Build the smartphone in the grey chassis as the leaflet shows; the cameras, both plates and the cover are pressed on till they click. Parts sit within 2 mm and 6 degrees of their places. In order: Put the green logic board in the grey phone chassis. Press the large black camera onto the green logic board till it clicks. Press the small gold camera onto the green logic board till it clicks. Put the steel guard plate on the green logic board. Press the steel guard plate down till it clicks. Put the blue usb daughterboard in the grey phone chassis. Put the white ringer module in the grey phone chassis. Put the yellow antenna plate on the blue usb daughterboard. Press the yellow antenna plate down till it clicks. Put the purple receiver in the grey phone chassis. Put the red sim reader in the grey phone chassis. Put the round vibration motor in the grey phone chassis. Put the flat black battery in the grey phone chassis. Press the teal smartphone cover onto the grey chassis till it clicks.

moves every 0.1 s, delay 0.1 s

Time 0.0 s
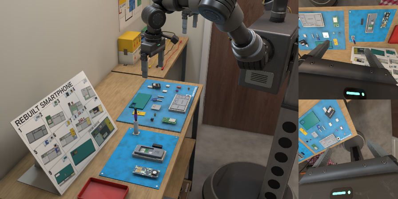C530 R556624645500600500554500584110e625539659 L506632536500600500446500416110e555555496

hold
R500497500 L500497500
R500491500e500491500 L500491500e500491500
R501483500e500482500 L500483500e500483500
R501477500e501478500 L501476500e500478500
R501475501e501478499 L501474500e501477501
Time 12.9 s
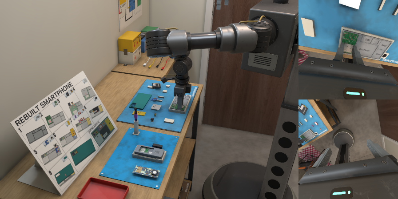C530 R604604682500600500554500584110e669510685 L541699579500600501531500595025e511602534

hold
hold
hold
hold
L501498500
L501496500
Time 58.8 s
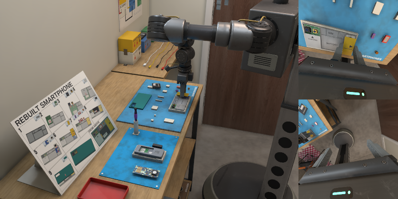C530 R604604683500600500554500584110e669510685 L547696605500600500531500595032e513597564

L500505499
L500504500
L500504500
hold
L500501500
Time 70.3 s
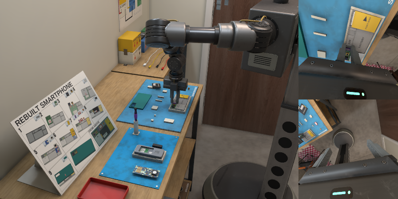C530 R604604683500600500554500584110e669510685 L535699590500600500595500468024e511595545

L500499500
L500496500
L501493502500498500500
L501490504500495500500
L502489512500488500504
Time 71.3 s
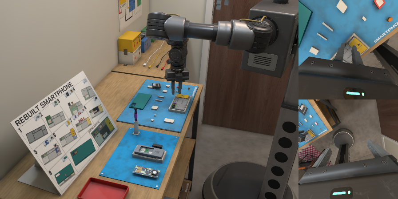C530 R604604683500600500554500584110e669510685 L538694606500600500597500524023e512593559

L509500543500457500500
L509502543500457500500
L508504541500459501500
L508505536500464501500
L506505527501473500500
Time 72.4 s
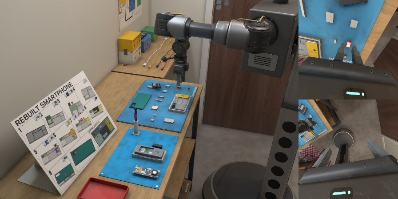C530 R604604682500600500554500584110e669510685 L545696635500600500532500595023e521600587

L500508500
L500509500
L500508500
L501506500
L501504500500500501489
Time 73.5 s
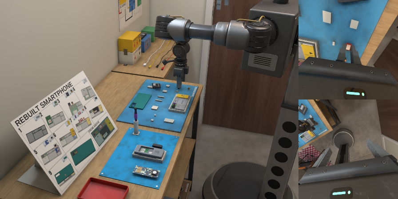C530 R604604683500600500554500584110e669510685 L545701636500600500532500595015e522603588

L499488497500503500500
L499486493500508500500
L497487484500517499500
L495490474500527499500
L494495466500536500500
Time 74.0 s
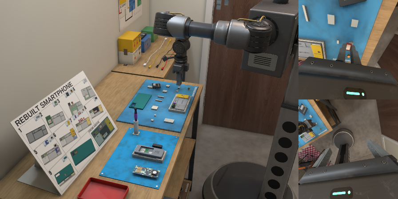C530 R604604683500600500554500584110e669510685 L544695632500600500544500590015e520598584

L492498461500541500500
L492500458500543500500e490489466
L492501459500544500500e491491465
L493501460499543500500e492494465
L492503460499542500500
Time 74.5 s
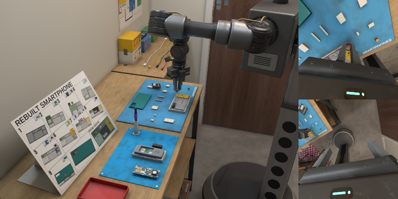C530 R604604682500600500554500584110e669510685 L540693612500600501594500535015e514593566

L493504465500538500500
L494506470500533500500
L496505480499522500500
L499504490499511500500
hold
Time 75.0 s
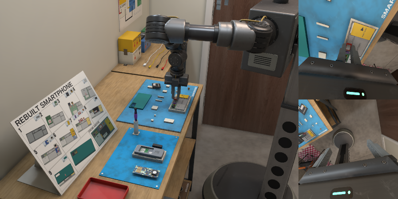C530 R604604682500600500554500584110e669510685 L536696594500600500596500472015e511593550

L500500500500501500500
hold
hold
L500502499
L500505499
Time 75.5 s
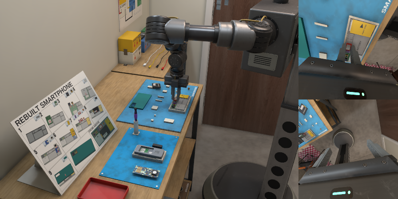C530 R604604683500600500554500584110e669510685 L536696594500600500595500468015e511593549

L500505500
L500504500
L500503500
L500502500
hold
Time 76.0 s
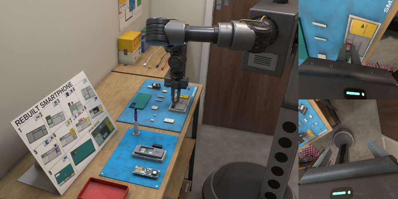C530 R604604683500600500554500584110e669510685 L536698593500600500595500468015e511595549

hold
hold
L501501500500500500510
L501500500500500500506
L500500500
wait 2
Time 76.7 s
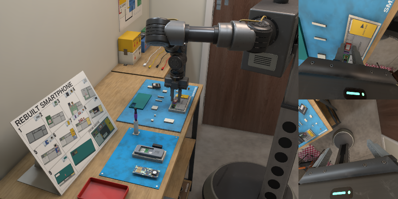C530 R604604682500600500554500584110e669510685 L536699593500600500595500468021e511595550

L500497500
L500494501
L502491503
L505490508500500500497
L511490519e502490522
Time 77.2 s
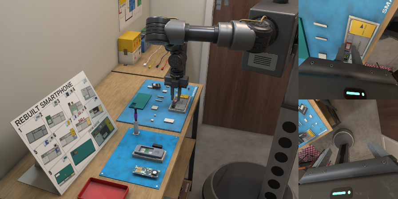C530 R604604682500600500554500584110e669510685 L537697594500600500595500469021e511594550

L516492530e505493537
L521496539e508498547
L525499544e511501551
L526501546e514503551
L525503545e516505548
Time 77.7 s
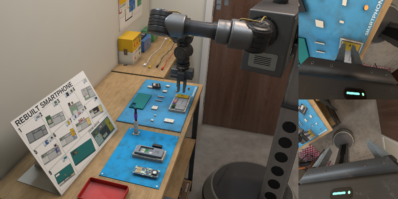C530 R604604683500600500554500584110e669510685 L546693611500600500595500469018e515591570

L523504540e516506541
L519505533e514506532
L513505522e511506522
Re499498503 L506503511e505503511
L502502504e501502503
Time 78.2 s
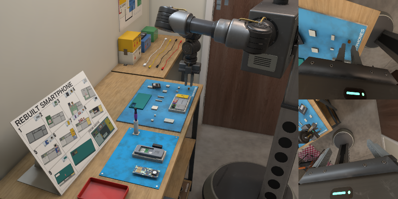C530 R604604683500600500554500584110e669511684 L557696630500600500595500469018e524595591

hold
hold
hold
L500504500
L500509500
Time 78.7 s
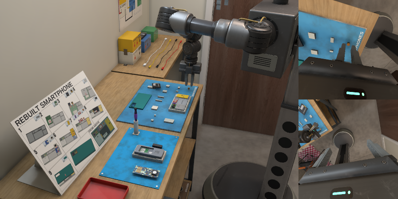C530 R604604682500600500554500584110e669511685 L558696631500600500595500469018e524595592

L500510500
L500508500
L501505500
L501503500
hold
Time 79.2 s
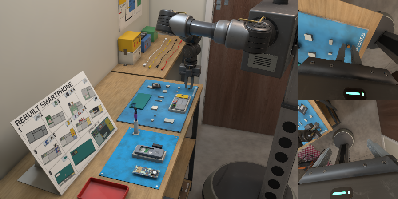C530 R604604683500600500554500584110e669511685 L558700631500600500595500469018e524599592

hold
L500500500500500500490
hold
hold
hold
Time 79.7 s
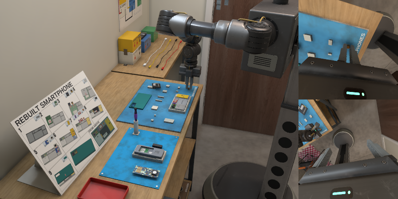C530 R604604683500600500554500584110e669511685 L558701631500600500595500469010e524599592

L500499500
L500496500
L500492500
L498488497
L496486493
L491487484
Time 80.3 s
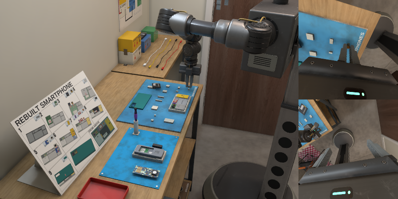C530 R604604683500600500554500584110e669511685 L558697631500600500595500468010e524597592

L485490475
L480495468e484491465
L477499463e484495460
L477502462e485497458
L478503463
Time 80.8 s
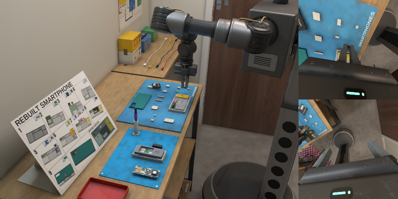C530 R604604683500600500554500584110e669510685 L549693617500600500595500469010e517592576

L480504467
L483506472
L490505481
L495503490
L498502497
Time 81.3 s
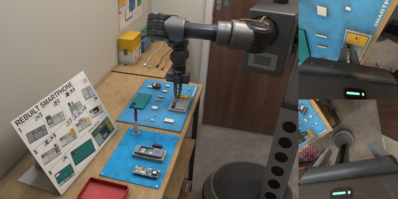C530 R604604682500600500554500584110e669510685 L539696601500600500595500468010e512593558

hold
hold
hold
L499502500
L499504500
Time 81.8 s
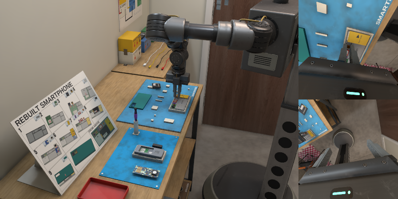C530 R604604683500600500554500584110e669510685 L539696600500600500595500469010e512593557

L500505500
L500505500
hold
L500502500
hold
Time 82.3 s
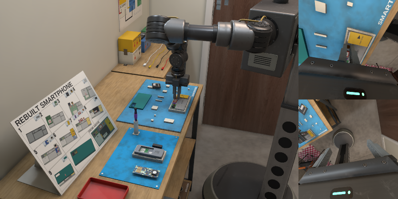C530 R604604683500600500554500584110e669510685 L538698600500600500595500468010e512595557

hold
hold
L500500500500500500505
hold
hold
hold
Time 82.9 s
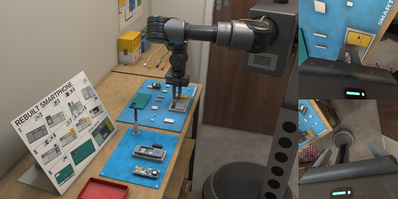C530 R604604683500600500554500584110e669510685 L538699600500600500595500469015e512595557

L500498500
L500496500
L499493502
L498490505500499500500
L492489514499497500512
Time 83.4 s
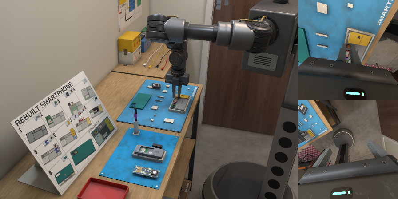C530 R604604682500600500554500584110e669510685 L538696601500600500595500469015e512594557

L484491526497494501500
L477495538496491502525e508492537
L473498546495489502500
L471500550495489502517
L471501551495488503500
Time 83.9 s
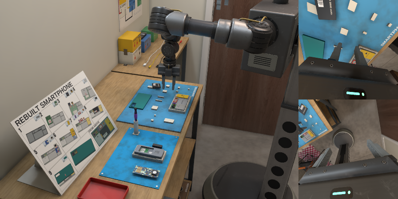C530 R604604683500600500554500584110e669510685 L527693619498600493599501483047e515591571

L473502546496489503500
L476503541497491503500
L482504531498493503500
L489504518498496502500
L494502507
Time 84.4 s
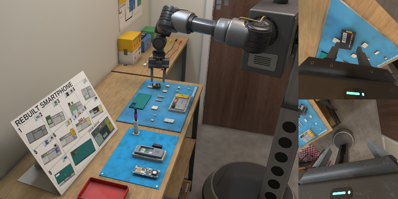C530 R604604683500600500554500584110e669510685 L515695641496599486600504501053e527596596

L498501501500500501500
hold
hold
hold
L500505500
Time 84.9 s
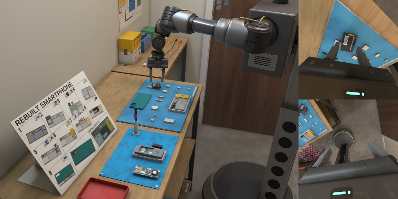C530 R604604682500600500554500584110e669510685 L514695642495599485600505501053e529597599

L499511499
L499512498501500500500
L499509499
L500507499
L500504499500500500489
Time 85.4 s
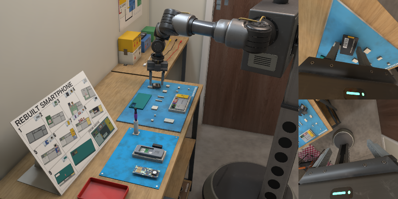C530 R604604682500600500554500584110e669510685 L514700641495599486600505501053e529600599

L500502500
hold
hold
L500499500
L500496500500500500496
L500492499500499500500
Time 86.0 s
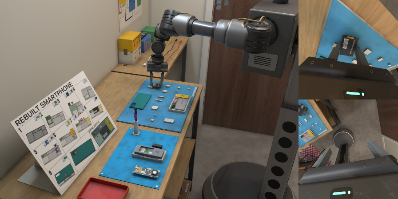C530 R604604683500600500554500584110e669510685 L514701641495599486600505501045e529601599

L502487498500497500500
L504485495501492501500
L507486488502481502500
L512490481502470503500
L515495475503461504500e484492471
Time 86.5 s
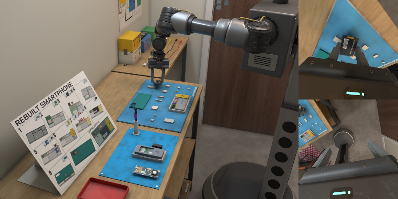C530 R604604683500600500554500584110e669510685 L516695639495599487598507516045e526597594

L518499472504455504500e485495469
Re499498500 L519499472504453504500e486500469
L519499472504452504500e488498471
L519500471503452503500e490499473
L519501471503452502500e490504471
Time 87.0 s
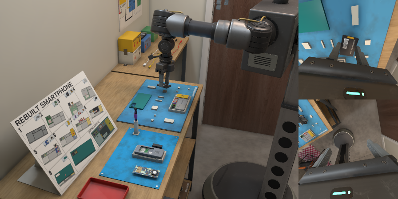C530 R604604683500600500554500584110e669510685 L525693624496600491554509583045e517595578

L518500472503452502500
L519500471503452502500e494501474
L519500471503453502500e495495477
L519500471503452501500
L519501471503452500500
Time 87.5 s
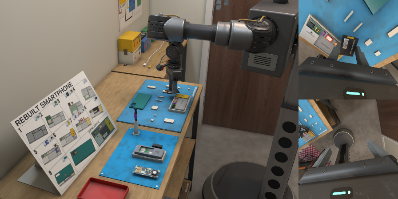C530 R604604682500600500554500584110e669510685 L535693608498600496468503595045e513595563

L518503472502453500500
L516504475502458499500
L513505479502465499500e499505483
Re500500500 L509504487501477500500e499503491
L505503494500488500500e499503496
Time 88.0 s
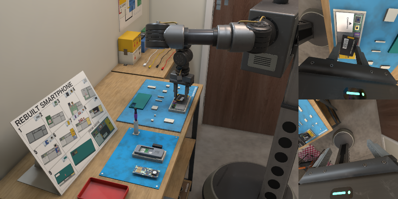C530 R604604682500600500554500584110e669510685 L543695594500600500409500542045e511600550

L502502498500495500500
hold
hold
L500499500
hold
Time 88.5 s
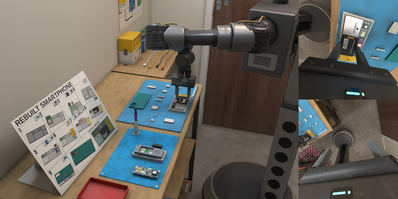C530 R604604682500600500554500584110e669510685 L545696592500600500405500531045e511601550

hold
L500502500
L500504501
L500505501
L500504500
L500503499
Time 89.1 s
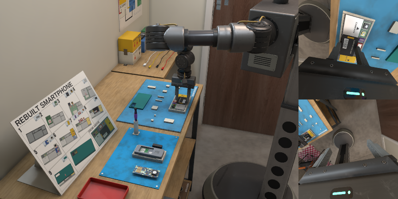C530 R604604682500600500554500584110e669510685 L545697593500600500405500532045e511602550

hold
L500500500
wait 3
L501500500500500500510
L501500500500500500504
L500500500
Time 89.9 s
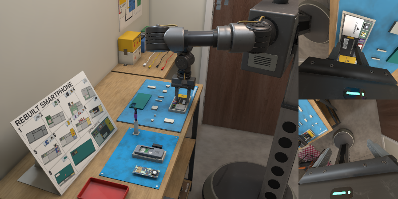C530 R604604683500600500554500584110e669510685 L545698592500600500405500532045e511603550

hold
hold
L500497500
L500495500
L497492501
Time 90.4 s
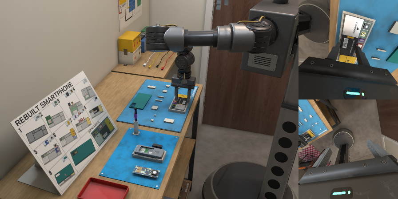C530 R604604683500600500554500584110e669510685 L545697593500600500405500532049e511602550

L492490501500500500516
L479491503
L467494505500500500531
L458497506
L452499506e500493490
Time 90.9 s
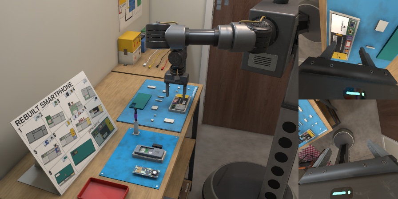C530 R604604682500600500554500584110e669510685 L534693594500600500405500532079e511598546

L450499507500500500500
L450500507
L450501507
L450503507
L455505506
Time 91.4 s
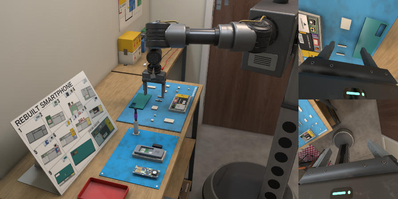C530 R604604683500600500554500584110e669510685 L507694598500600500405500532080e511597544

L463506505
L476504504
L489503502
L496502501
hold
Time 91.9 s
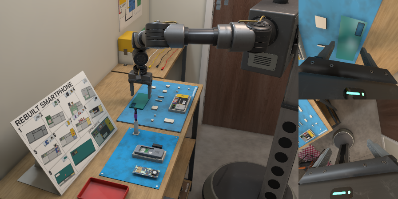C530 R604604683500600500554500584110e669510685 L492696601500600500405500532080e511599549

hold
hold
L501506500
L501512499e500503503
L500513499e500506503
L500510501e500506503
